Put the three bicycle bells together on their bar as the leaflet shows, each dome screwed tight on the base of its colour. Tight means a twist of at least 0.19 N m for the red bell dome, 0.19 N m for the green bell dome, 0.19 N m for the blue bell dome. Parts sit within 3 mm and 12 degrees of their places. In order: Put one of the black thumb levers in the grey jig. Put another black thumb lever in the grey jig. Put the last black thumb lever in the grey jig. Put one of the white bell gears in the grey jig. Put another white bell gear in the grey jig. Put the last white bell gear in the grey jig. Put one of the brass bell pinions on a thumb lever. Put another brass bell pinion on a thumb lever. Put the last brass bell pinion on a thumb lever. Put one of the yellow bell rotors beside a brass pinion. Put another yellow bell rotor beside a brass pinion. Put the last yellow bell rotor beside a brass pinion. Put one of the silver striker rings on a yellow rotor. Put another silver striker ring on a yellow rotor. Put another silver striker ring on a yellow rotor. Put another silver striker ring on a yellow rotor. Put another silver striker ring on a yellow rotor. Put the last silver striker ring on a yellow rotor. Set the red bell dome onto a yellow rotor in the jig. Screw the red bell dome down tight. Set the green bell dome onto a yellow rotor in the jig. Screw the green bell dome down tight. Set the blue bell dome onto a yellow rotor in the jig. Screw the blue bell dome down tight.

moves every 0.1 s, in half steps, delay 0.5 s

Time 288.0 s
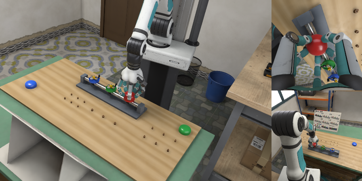C536 R512680489500600500407500538049t500468646i531489646m521525646r483528646l470492646e537546557

R501478501500502500500t500504498i494503498m496497498r502494498l505500498
R506462500500492500500t500499500i500499500m501500500r500501500l499501500
R513456495500478500500i504497501m504502501r500505501
R522466490500460500500t500492502i509496502m506507502r496508502l491498502
R533482484500444500500t500491501i510497501m505509501r494508501l490497501
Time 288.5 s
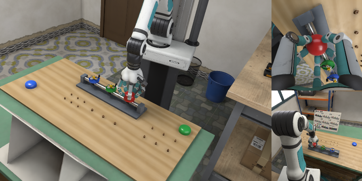C536 R512680489500600500406500535049t500468646i531490646m520525646r482527646l470491646e537546557

R543492480500426500500t500489501i511497501m506510501r492508501l488496501
R551496476500412500500t500491500i509497500r494507500
R553498475499404499500m503505500r496504500l494498500
R554498473499402499500
